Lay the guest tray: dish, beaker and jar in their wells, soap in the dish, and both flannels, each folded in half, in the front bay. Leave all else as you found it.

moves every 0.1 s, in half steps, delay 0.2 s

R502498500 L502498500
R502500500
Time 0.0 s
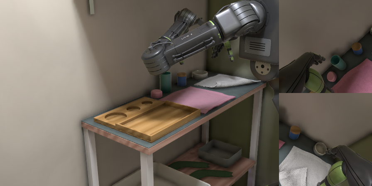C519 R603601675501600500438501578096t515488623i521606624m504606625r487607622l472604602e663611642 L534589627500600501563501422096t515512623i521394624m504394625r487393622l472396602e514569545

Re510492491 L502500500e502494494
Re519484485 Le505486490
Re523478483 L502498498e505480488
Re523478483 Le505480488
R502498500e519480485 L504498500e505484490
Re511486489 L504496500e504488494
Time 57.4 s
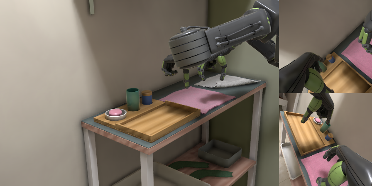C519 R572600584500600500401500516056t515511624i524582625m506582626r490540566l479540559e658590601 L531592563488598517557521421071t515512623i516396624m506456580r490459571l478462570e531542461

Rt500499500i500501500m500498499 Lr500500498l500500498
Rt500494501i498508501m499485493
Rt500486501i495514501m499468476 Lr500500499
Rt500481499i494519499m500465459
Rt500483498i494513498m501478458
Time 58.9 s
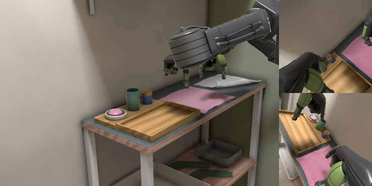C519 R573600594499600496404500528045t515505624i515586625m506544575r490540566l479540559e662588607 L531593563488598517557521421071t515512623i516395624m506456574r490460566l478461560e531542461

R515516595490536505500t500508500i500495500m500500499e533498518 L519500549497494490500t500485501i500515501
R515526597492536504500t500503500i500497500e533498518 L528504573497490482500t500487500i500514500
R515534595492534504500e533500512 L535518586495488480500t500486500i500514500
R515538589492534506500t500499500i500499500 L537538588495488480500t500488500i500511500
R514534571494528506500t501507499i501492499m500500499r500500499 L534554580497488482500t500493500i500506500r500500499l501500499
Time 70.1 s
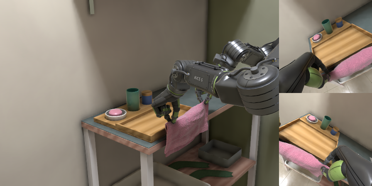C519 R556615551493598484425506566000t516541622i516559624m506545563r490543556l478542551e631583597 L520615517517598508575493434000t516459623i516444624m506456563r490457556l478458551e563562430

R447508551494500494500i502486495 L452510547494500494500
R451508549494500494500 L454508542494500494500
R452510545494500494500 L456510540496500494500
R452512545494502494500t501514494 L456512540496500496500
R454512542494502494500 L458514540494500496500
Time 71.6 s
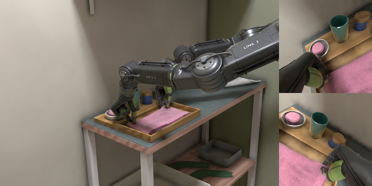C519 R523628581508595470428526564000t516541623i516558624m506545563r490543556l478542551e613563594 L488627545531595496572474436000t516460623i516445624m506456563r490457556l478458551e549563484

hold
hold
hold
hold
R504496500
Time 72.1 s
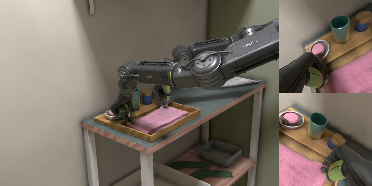C519 R523628581507595470428526565000t516541623i516558624m506545563r490543556l478542551e613563594 L487627545530595496572474436000t516460623i516445624m506456563r490457556l478458551e549563484

Rt501509497i502491497m500500502r500500502l500499501 L504494500t501489496i502510496m500500502r500501502l500500501
R504494500t500497500i500499500m500497504r500497503l501499503e494488502 Lt499502499i500499499m500500504r500504504l501502505
Rt499488502i499507502m500499509r500497507l501498507e494484504 L504494500t499512501i499491501m500501509r500502508
R502494502t499486502i499508502m500500506r500498508l500499505 Lt499514501i499489501m500501506r500501505l501502506
R502492502t499487501i499509501m500500504l500499503 L504492500r500500503l500501504
R502482502t500484500i500514500m500500502l500500502e494482506 L502482500t499515501i499485501m500500502r500500502l500500503
R502470502t500489500m500500502e493472512 L502470502t500511500m500500502r500500502
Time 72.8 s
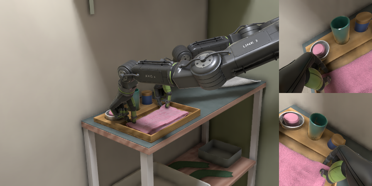C519 R522628582507595470428526565010t515530625i515565626m506543570r490540564l478540557e612561595 L487626545530595496572474436009t515470624i516436625m507457571r490459563l479461557e549563484

R502460502500500502500i500508500m500500502l500500502e493470516 L502460502i500492500m500500502r500500502
R506454500502500504500m500501503e499476522 L506454500502500502500m500500503r500500502
R516452491509500510500 L514452491509500510500
R525448483515500515500 L525448481515500517500
R533442474519500521500 L533442472519500521500
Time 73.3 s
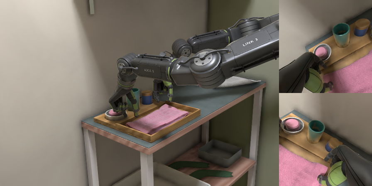C519 R522619582505596472428523565028t515517625i515577625m506543574r490540566l478539559e613555602 L487617546529596498573477435027t515483624i515424625m507457574r490460566l479461559e548562477

R538440470521500523500 L536438470521500523500
R538444470521500523500 L539440472523500523500e521500405
R535448472521500523500 L537444476521500523500
R525460481515500517500 L527458483515502517500
R517474487509498510500 L519474489511502509500
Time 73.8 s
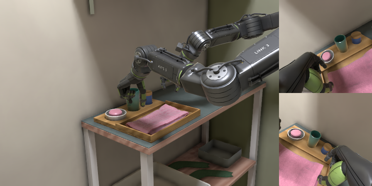C519 R530604575485598490426495567029t515517625i515577625m506544575r490540566l478539559e618553611 L494602538508598516575504434028t515483624i515424625m507457575r490460566l479461559e553564450

R508486496504498504500 L510486495
R504494500502500502500
L502498502500500500500
hold
hold
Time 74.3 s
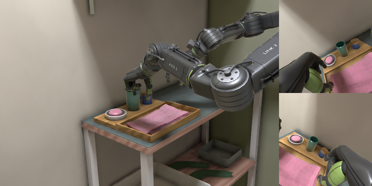C519 R532599573478597496426486566029t515517625i515577625m506544575r490540566l478539559e618552612 L497598537502598522574514434028t515483624i515424625m507457575r490460566l479461559e555564445

hold
R504500500 L506496500
hold
hold
R502498500
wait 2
L504510502502500504500
L506526506504500508500
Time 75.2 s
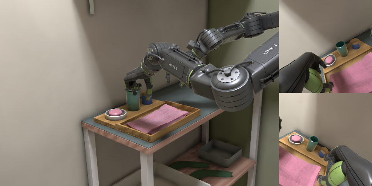C519 R532600573478597496426486566029t515517625i515577625m506544575r490540566l478539559e618552612 L497598536502598522574514434028t515483624i515424625m507457575r490460566l479461559e555564445

L511550509509500510500
L511566511513500513500
L511574511515500517500
L511570511515500517500
L509556510511500511500
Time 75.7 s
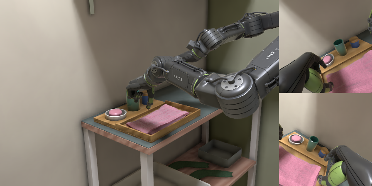C519 R532600573478597496426486566029t515517625i515577625m506544575r490540566l478539559e618552612 L498610539493595529572525436028t515483624i515423625m507457575r490460566l479461559e560572444

L506540504
L504528502502500502500
L502522500
L502512500
hold
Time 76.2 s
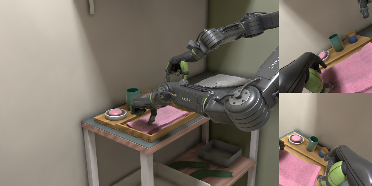C519 R532600573478597496426486566029t515517625i515577625m506544575r490540566l478539559e618552612 L499622540487593535570534437028t515483624i515423625m507457575r490460566l479461559e564577445

hold
hold
L512498495
L522498491t500501501
L527498485
R504496500 L527492485
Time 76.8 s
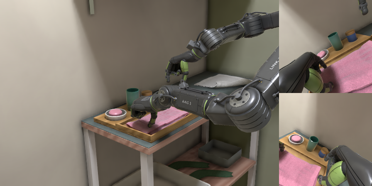C519 R532600573478597496426486566029t515517625i515577625m506544575r490540566l478539559e618552612 L500624540487593535570534437027t515482624i515423625m507457575r490460566l479461559e566578443

L519476489t500502500
L510454495
L502436498494500494500
L498426496489500489500t500499500
L494424494485500485500t500499500
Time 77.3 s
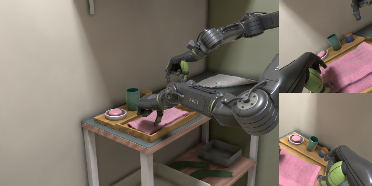C519 R532600573478597496426486566029t515517625i515577625m506544575r490540566l478539559e618552612 L505618537487593535570533437029t515484625i515423625m507457575r490460566l479461559e566575439

L494430492483500483500
L496444492487500485500
L500462496491500488500
L500480498
hold
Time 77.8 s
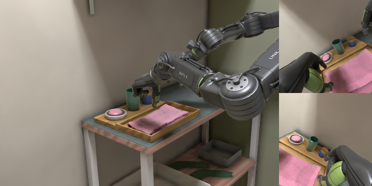C519 R532600573478597496426486566029t515517625i515577625m506544575r490540566l478539559e618552612 L503601535500597523574516435028t515483625i515423625m507457575r490460566l479461559e558566441

hold
hold
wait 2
B501501495
B501503486
B502506475
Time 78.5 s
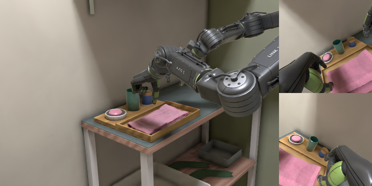C519 R532599573478597496426486566029t515517625i515577625m506544575r490540566l478539559e618552612 L503600535501597522574514434028t515483625i515423625m507457575r490460566l479461559e557566441

B504508466
B505509457
B506511449
B506513441
B507514434
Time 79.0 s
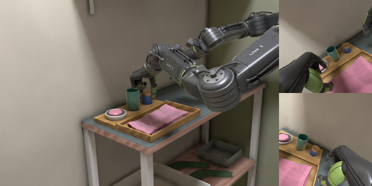C519 R537600587478597500436486576029t515517625i515577625m506544575r490540566l478539559e627552614 L503600553504597522564514425028t515483625i515423625m507457575r490460566l479461559e544566453

B508515429
B509516425
B509517422
B509517420
B509517419
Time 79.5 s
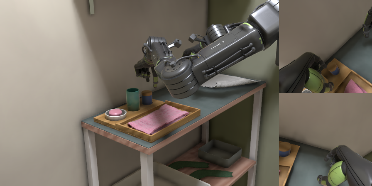C519 R553600613478597506459486590029t515517625i515577625m506544575r490540566l478539559e647552614 L510600589510597520542514410028t515483625i515423625m507457575r490460566l479461559e523566482

B509517420
B509517422
B509516424
B508515429
B507514434
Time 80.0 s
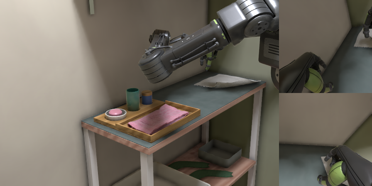C519 R577600635481597512487486598029t515517625i515577625m506544575r490540566l478539559e667552608 L529600625516597516514514402028t515483625i515423625m507457575r490460566l479461559e510566518

L504496498 B506513442
B505511450
B505509458
B504507466
B502506475
